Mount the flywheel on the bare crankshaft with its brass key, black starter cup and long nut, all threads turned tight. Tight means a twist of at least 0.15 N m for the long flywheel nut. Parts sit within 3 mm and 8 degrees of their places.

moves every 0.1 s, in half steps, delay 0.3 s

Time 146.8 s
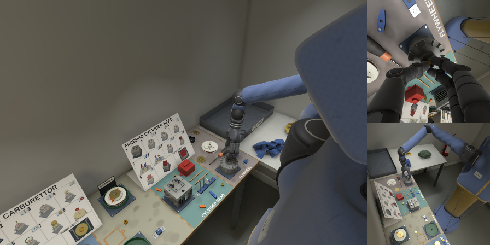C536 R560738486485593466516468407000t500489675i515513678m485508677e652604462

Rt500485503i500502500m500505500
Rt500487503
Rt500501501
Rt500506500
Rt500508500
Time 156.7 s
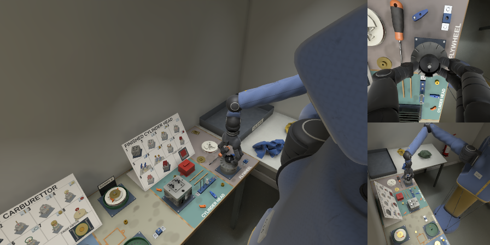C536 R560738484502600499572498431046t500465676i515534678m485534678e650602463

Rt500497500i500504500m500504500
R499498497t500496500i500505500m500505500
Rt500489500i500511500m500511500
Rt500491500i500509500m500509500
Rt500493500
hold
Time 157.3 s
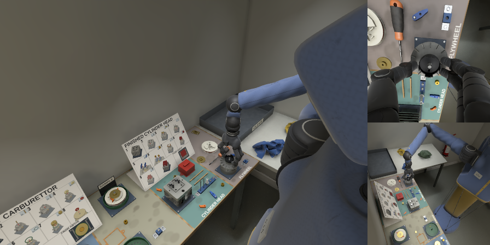C536 R559739484502600499572498431055t500461676i515538678m485539678e650602463

hold
hold
R502466497t500504500i500496500m500496500e514504490
R493438496500498500500t500512500i500488500m500488500e518506488
R454444486504488501500i500488500m500488500e479502513
R411468474509478501500t500512500i500488500m500487500e440500539
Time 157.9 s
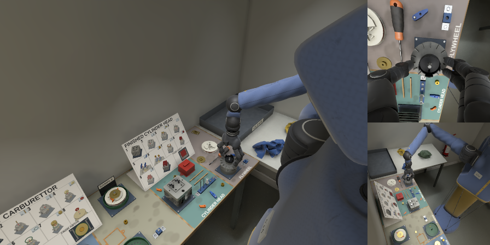C536 R560738484502600499572498431071t500452676i515546678m485546678e650602463

R384480468519470503500t500501500i500499500m500499500e420500547
R378484466530462506500t500504499i500497499m500496499e424500545
R379484464535458509500t500503500i500496500m500496500
R382486464533456508500m500494500
R384490465519452503500t500504500i500496500
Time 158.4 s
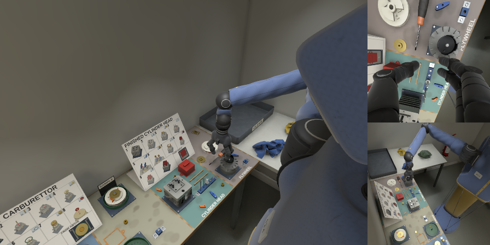C536 R540728479499599511584507446046t500465676i515534678m485534678e642603468

R383496466503452495500t500502500i500499500
R383504474486454488500t500506499i500496499m500495499
R383510476475456483500t500501500i500499500m500498500e367494533
R392524478472460481500i500498500m500500499e361494527
R404534478475466483500m500502500e362498518
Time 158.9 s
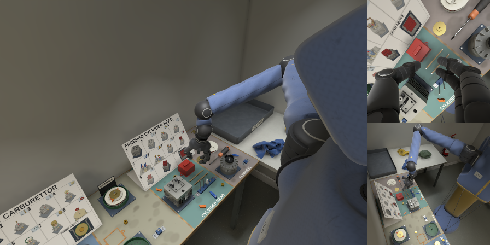C536 R507727471489597523598514488036t500470676i515529678m485528678e614602480

R426546481483472489500
R447548486493480496500
R471544490498486499500
R490536493499490502500
R498520496
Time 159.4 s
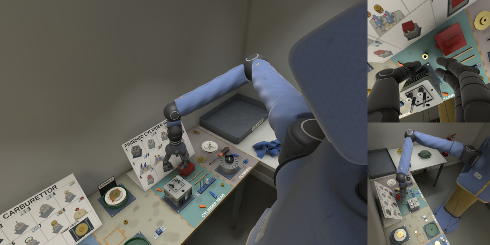C536 R481737466500600501598500520034t500471676i515527678m485528678e577602486

hold
hold
hold
R500520500502498501500
R500540500500496500500t500503500i500498500m500498500
R502542501500496500500t500502500i500497500m500497500
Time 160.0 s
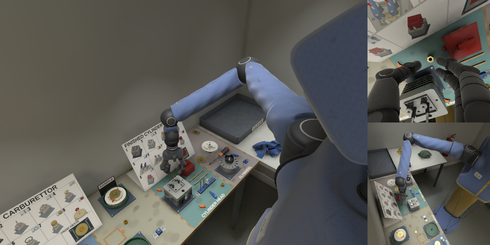C536 R478744465500600500597500525034t500471676i515527678m485528678e570605486

R500530500i500498500m500498500
R502520497t500505499i500495499m500495499
R502514497t500501500i500499500m500499500
Rt500504499i500497499m500497499
Rt500499501i500501501m500501501
